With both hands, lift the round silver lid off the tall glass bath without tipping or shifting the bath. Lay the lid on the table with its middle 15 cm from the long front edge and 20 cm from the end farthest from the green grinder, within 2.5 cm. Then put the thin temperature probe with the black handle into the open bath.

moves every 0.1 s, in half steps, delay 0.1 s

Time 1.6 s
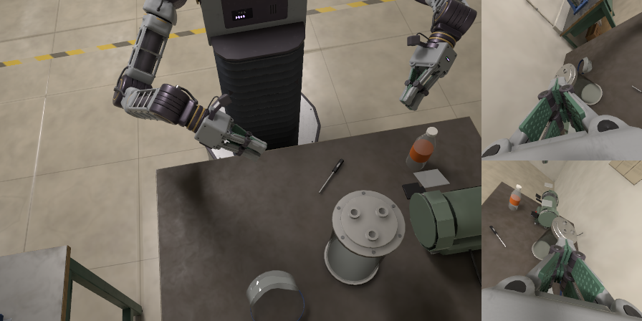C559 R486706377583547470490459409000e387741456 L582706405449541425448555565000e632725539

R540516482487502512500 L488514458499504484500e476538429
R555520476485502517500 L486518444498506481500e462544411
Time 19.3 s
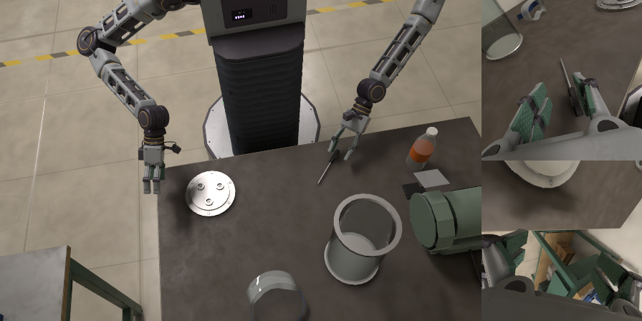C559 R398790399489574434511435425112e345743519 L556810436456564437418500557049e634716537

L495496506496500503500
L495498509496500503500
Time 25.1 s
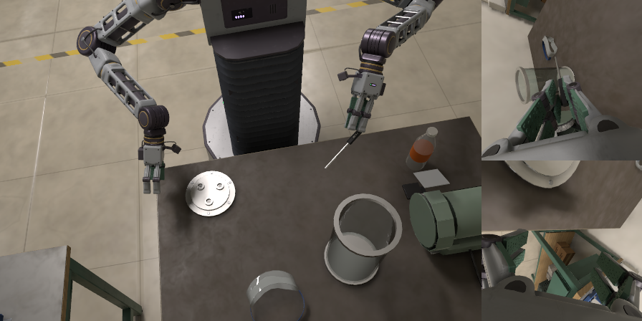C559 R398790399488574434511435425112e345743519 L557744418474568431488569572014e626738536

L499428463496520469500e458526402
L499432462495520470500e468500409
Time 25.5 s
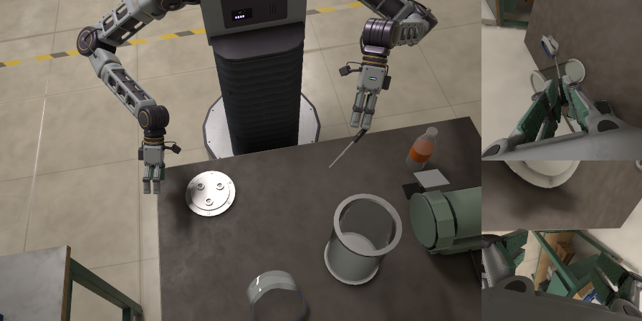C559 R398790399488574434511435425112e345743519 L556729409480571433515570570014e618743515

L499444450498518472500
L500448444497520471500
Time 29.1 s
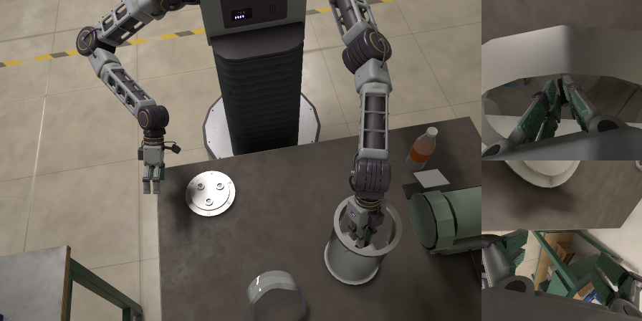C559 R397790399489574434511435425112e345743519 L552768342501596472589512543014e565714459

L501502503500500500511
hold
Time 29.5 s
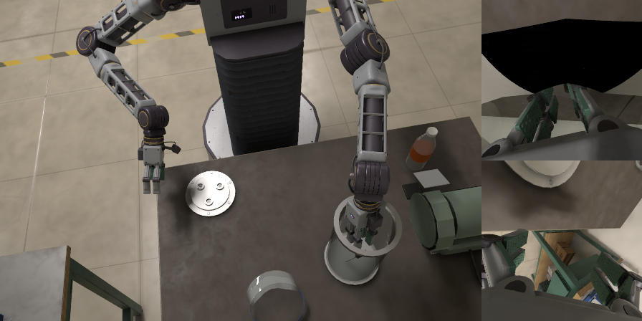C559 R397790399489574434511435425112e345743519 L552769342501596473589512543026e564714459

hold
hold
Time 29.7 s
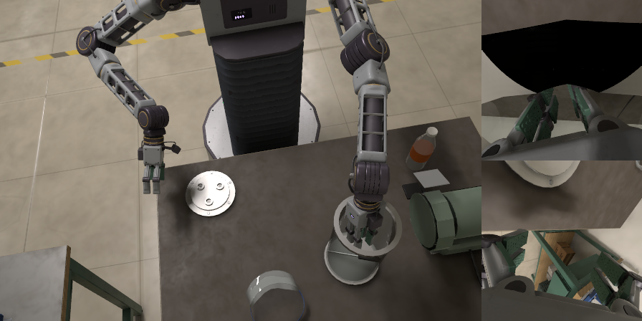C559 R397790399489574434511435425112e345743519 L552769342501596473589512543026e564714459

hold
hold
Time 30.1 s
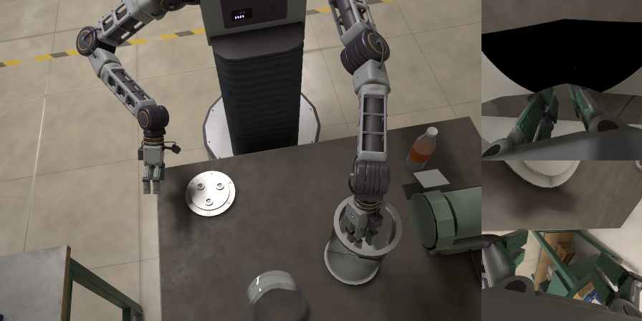C559 R397790399489574434511435425112e345743519 L552769342501596473589512543026e564714459

hold
hold
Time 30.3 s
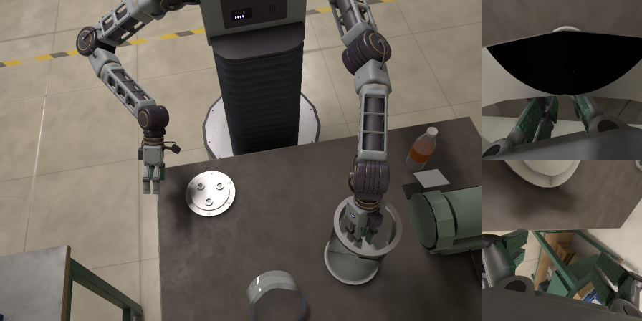C559 R397790399489574434511435425112e345743519 L552769343501596473589512543026e565715459

hold
hold
L502480510e498502499
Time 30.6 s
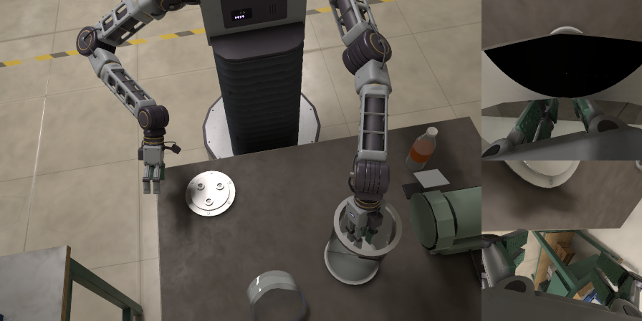C559 R397790399489574434511435425112e345743519 L552769343501596473589512543026e565715459

L503462513e506502501
L503448515
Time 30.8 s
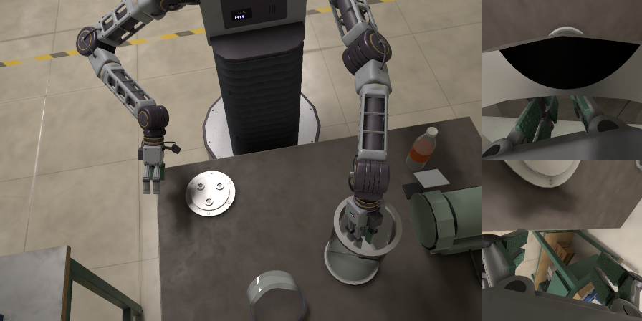C559 R397790399489574434511435425112e345743519 L552768343501596473589512543026e566716460

L500440518
L499424520
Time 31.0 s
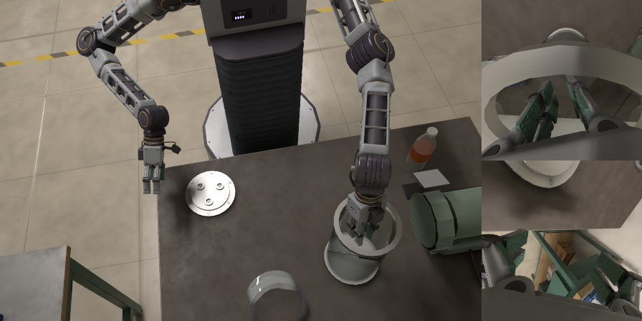C559 R397790399489574434511435425112e345743519 L552763344501596472589512543026e568716460

L502412523500500500500
L502404526496500500500
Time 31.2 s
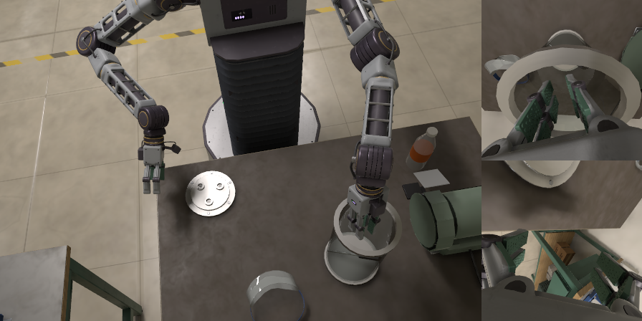C559 R397790399489574434511435425112e345743519 L552755346501596472589512543026e571714461

L502404526493500501540
L502414530488500501540
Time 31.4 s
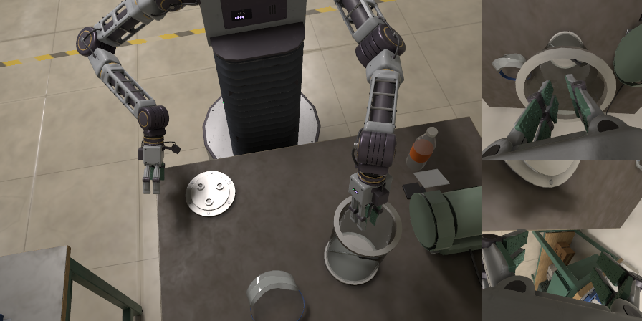C559 R397790399489574434511435425112e345743519 L552745349501596471589512543026e576712461

L500422536484500501540e544508520
L500436543482500500540e547520526
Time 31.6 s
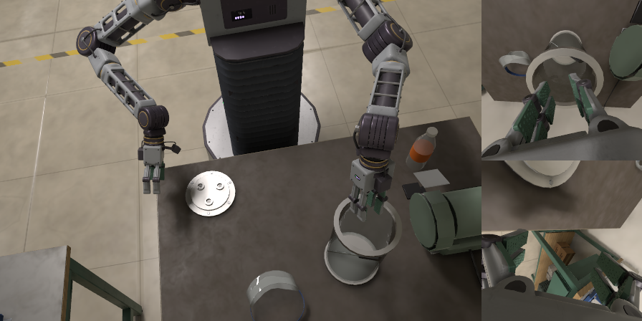C559 R397790399489574434511435425112e345743519 L552736351501594466589514542046e580711463

L499448554482500500540
L500458561482500500527
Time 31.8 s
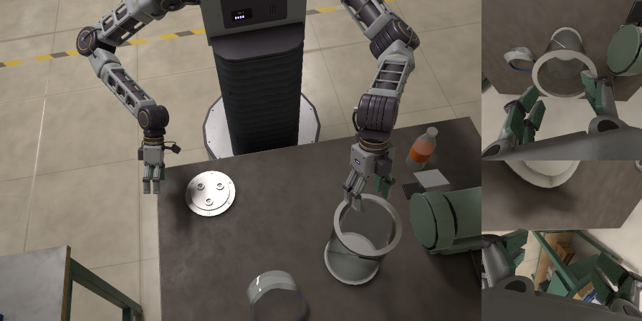C559 R397790399489574434511435425112e345743519 L552730355501592461589516542076e586713466

L502468566482500500500
L500476570482500500500
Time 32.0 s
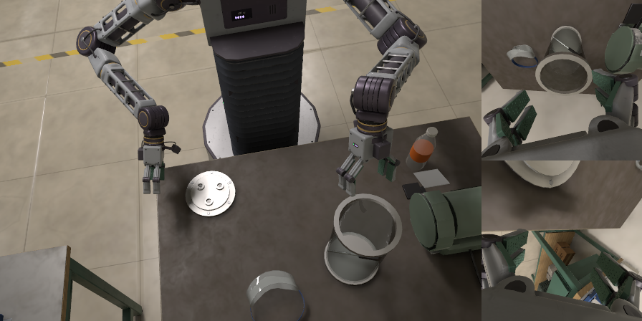C559 R397790399489574434511435425112e345743519 L552724362502588453590520540111e593716470

L499486563486500502500
L500492547490500502500e527520527
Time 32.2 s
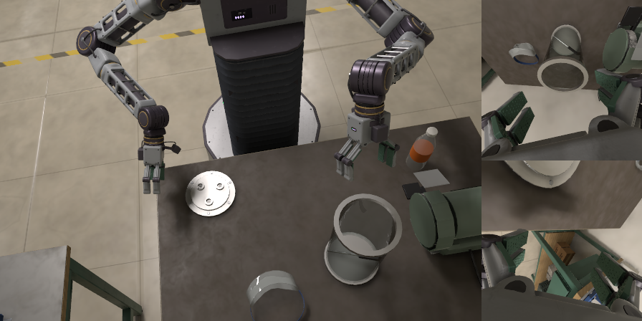C559 R397790399489574434511435425112e345743519 L552721370502585447590522539111e599719475

L501496525496500500500e510512512
L500498509e499506502
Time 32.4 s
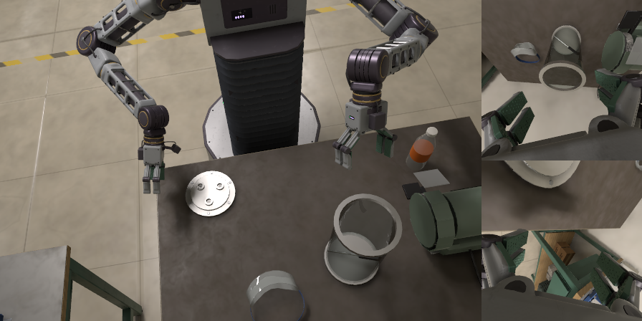C559 R398790399489574434511435425112e345743519 L551720375502582443589524538111e603721479

hold
hold
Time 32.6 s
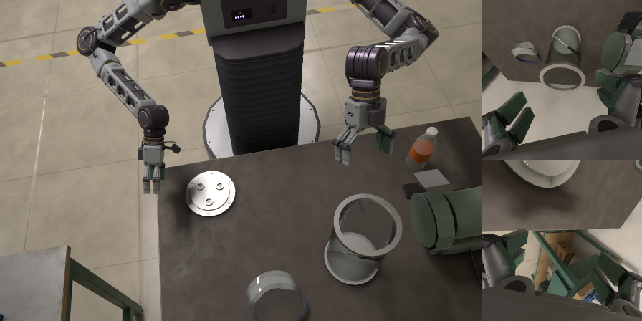C559 R398790399489574434511435425112e345743519 L551720376502582442589524537111e603722480

hold
hold
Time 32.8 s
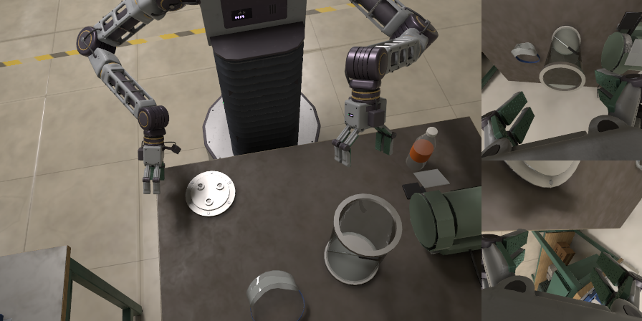C559 R398790399489574434511435425112e345743519 L551720376502582443589524538111e603722480

L502496501
hold
hold
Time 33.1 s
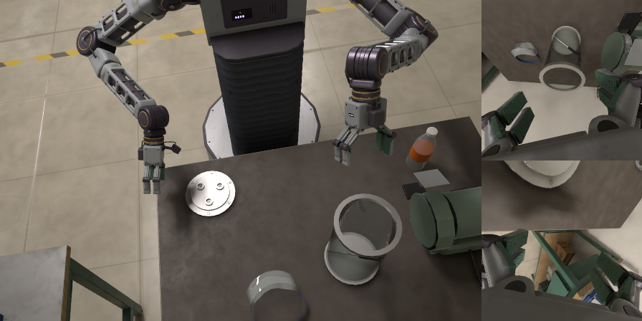C559 R398790399489574434511435425112e345743519 L551720376502582443589524538111e603722479

L502498501
hold
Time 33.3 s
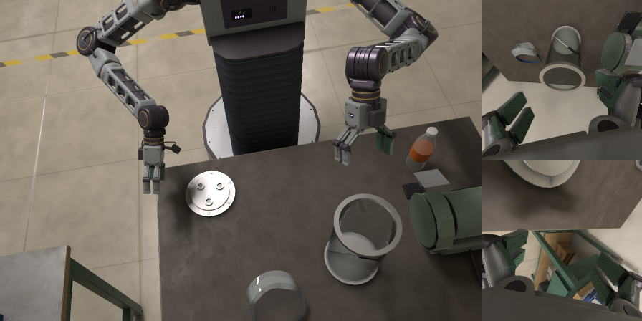C559 R397790399489574434511435425112e345743519 L551720376502582443589524538111e603721479

hold
hold
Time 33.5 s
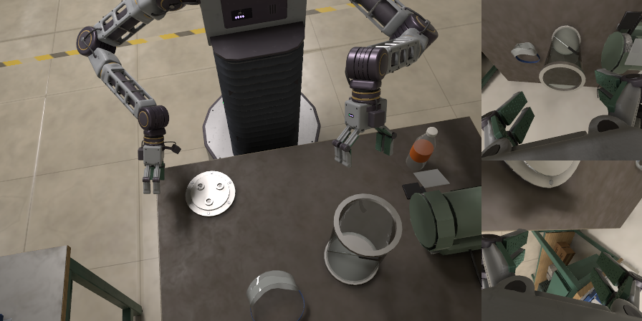C559 R397790399489574434511435425112e345743519 L551720375502582443590524538111e603721479

hold
hold
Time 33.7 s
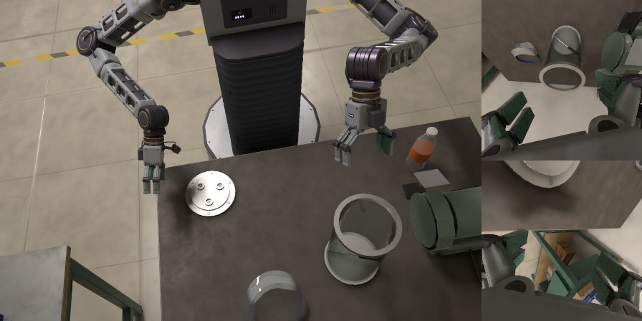C559 R397790399489574434511435425112e345743519 L551720375502582443590524538111e603721479

hold
hold
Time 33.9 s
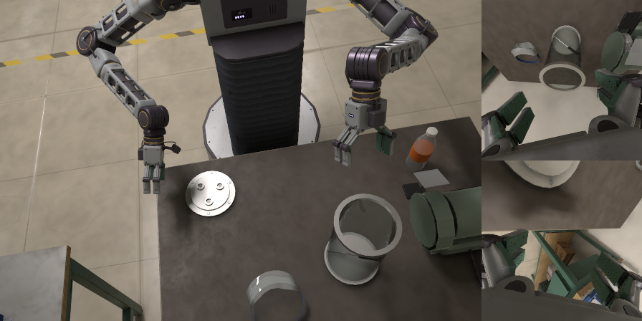C559 R397790399489574434511435425112e345743519 L551720375502582443590524538111e603721479

done
